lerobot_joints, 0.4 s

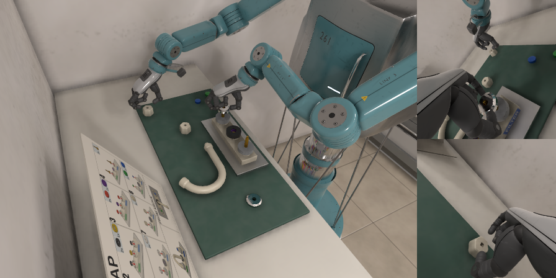R joints 38 37 -35 76 38 -53 14, 584 -317 841, 0 0 -100, 99 11 0, 26, tips 16 18 106, 16 75 108, 6 44 74. L joints 56 -4 -88 94 16 -86 73, 378 -137 890, 0 0 -100, -94 35 0, 22, tips 16 -21 107, 17 -72 107, 6 -45 63. Torso joints 357. Base. Camera 754 497 1480, -33 -64 -70, -90 43 3
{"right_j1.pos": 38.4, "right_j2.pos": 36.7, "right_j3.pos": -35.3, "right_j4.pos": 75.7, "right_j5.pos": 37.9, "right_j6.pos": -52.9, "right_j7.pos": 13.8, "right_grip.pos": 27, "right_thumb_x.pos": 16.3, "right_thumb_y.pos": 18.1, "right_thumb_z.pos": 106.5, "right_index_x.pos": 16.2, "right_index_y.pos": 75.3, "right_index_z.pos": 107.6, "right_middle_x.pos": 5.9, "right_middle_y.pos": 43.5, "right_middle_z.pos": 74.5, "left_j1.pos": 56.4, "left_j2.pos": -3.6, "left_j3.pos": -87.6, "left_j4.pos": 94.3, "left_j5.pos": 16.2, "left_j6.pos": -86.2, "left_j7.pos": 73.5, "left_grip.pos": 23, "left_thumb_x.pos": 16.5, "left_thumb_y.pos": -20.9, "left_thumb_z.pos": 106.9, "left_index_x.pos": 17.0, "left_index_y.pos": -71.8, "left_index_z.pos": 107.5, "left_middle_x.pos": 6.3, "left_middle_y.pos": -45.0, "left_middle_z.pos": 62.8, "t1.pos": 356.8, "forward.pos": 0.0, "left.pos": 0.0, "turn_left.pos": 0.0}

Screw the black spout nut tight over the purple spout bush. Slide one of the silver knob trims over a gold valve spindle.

{"right_j1.pos": 38.4, "right_j2.pos": 36.7, "right_j3.pos": -35.3, "right_j4.pos": 75.7, "right_j5.pos": 37.9, "right_j6.pos": -52.9, "right_j7.pos": 13.8, "right_grip.pos": 28, "right_thumb_x.pos": 16.4, "right_thumb_y.pos": 18.0, "right_thumb_z.pos": 106.4, "right_index_x.pos": 16.2, "right_index_y.pos": 74.9, "right_index_z.pos": 107.1, "right_middle_x.pos": 6.2, "right_middle_y.pos": 43.7, "right_middle_z.pos": 74.9, "left_j1.pos": 54.4, "left_j2.pos": -3.6, "left_j3.pos": -89.0, "left_j4.pos": 91.4, "left_j5.pos": 14.2, "left_j6.pos": -82.9, "left_j7.pos": 73.9, "left_grip.pos": 8, "left_thumb_x.pos": 17.0, "left_thumb_y.pos": -27.0, "left_thumb_z.pos": 105.7, "left_index_x.pos": 17.6, "left_index_y.pos": -66.4, "left_index_z.pos": 106.0, "left_middle_x.pos": 6.3, "left_middle_y.pos": -45.0, "left_middle_z.pos": 62.7, "t1.pos": 356.8, "forward.pos": 0.1, "left.pos": -0.1, "turn_left.pos": 0.0}
